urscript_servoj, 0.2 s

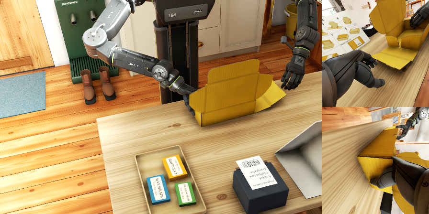R joints 65 44 -86 101 57 -29 -42, 566 -80 23, 66 0 -75, -4 100 -3, 5, tips 12 33 104, 17 50 104, 3 51 104, -10 51 102, -23 51 91. L joints 60 75 -79 99 112 -30 -13, 507 297 47, -3 -38 -92, -92 38 -13, 44, tips 13 -11 105, 18 -67 105, 3 -68 105, -10 -69 102, -23 -70 92. Torso joints 671. Base. Camera 1597 -351 896, -78 11 -62, 19 98 -7
servoj([1.1304, 0.7696, -1.5070, 1.7544, 1.0003, -0.5023, -0.7252]) # right
rq_move(240) # right
set_thumb([0.012, 0.033, 0.104]) # right
set_index([0.017, 0.050, 0.104]) # right
set_middle([0.003, 0.051, 0.104]) # right
set_ring([-0.010, 0.051, 0.102]) # right
set_little([-0.023, 0.051, 0.091]) # right
servoj([1.0498, 1.3147, -1.3852, 1.7269, 1.9466, -0.5288, -0.2348]) # left
rq_move(115) # left
set_thumb([0.013, -0.011, 0.105]) # left
set_index([0.018, -0.067, 0.105]) # left
set_middle([0.003, -0.068, 0.105]) # left
set_ring([-0.010, -0.069, 0.102]) # left
set_little([-0.023, -0.070, 0.092]) # left
set_torso([0.671])
set_base([0.000, 0.000, 0.0000])

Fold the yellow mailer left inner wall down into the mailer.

servoj([1.1078, 0.7640, -1.5030, 1.7413, 0.9563, -0.4834, -0.7136]) # right
rq_move(255) # right
set_thumb([0.015, 0.053, 0.095]) # right
set_index([0.017, 0.044, 0.103]) # right
set_middle([0.004, 0.048, 0.104]) # right
set_ring([-0.010, 0.048, 0.102]) # right
set_little([-0.023, 0.049, 0.091]) # right
servoj([1.0169, 1.2854, -1.4318, 1.7363, 1.9903, -0.3983, -0.2616]) # left
set_index([0.018, -0.068, 0.105]) # left
set_ring([-0.010, -0.068, 0.102]) # left
set_little([-0.023, -0.070, 0.091]) # left
set_base([0.000, 0.000, 0.0001])
